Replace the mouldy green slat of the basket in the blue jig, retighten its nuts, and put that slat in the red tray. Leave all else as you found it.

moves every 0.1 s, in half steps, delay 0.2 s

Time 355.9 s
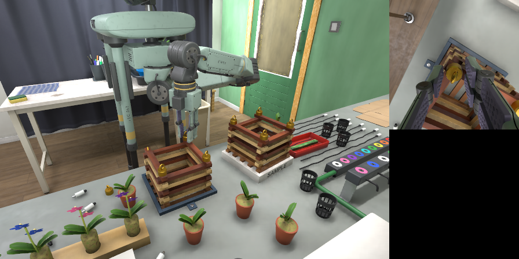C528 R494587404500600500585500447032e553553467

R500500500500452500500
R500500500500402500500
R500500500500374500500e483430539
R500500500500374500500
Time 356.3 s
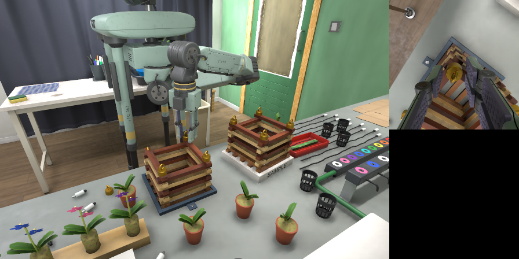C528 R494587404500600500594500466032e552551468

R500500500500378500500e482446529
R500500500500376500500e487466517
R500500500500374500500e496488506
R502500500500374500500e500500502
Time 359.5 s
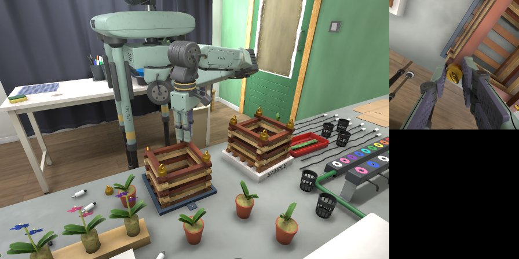C528 R494587404500600500450500413022e551545472

R500500500500626500500e502506498
R500500500500624500500e500500500
R500500500500626500500e498490506
R502500500500626500500e500496504
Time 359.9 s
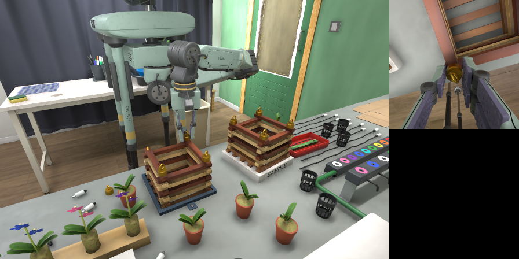C528 R494587404500600500400500494022e551546471

R502500500500624500500e502504500
R502500500500624500500e500500500
R502500500500626500500e500498502
R502500500500626500500e502504498
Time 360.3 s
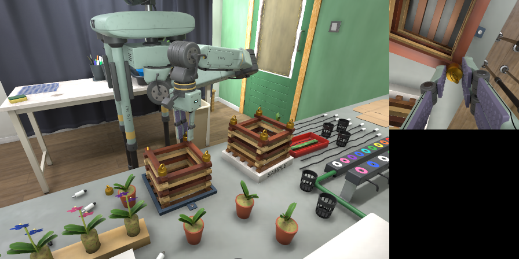C528 R494587404500600500432500573022e551545472

R502500500500626500500e502502502
R502500500500628498500e500498500
R502500500498624498500e500504498
R502500500498626500500e500504498
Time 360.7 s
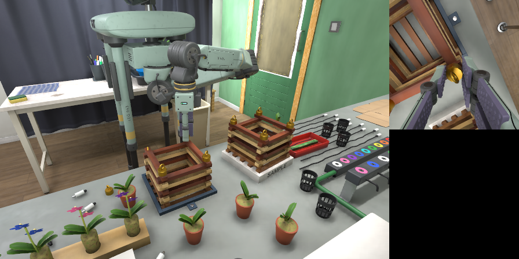C528 R494587404499600500513500599022e551546471

R502500500500626500500e500498502
R502500500500626500500e496490504
R502500498500624500500e502504498
R502500498498628500500e502506500
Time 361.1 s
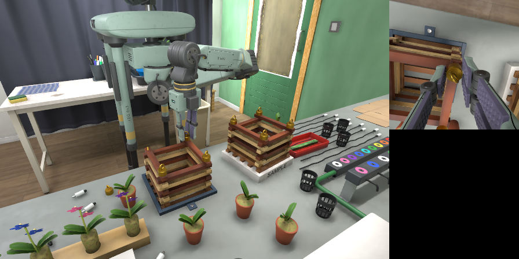C528 R494587405500600500585500553022e551546471

R502500498498626500500e505520490
R500500500498618500510
R500500500500576498500
hold
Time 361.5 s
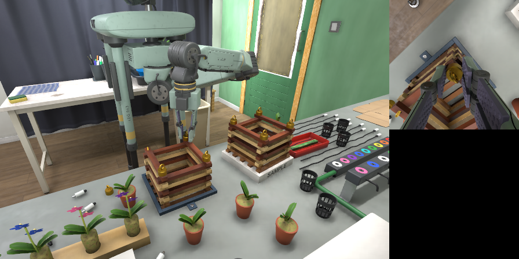C528 R494587404500600500595500468022e552547471

hold
hold
hold
hold
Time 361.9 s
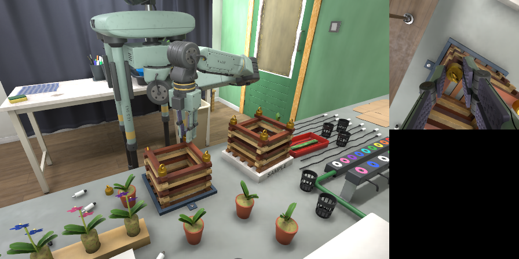C528 R494587404500600500585500447027e553552468

hold
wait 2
R500500500500454500500
R500500500500406500500e490448533
R500500500500382500500
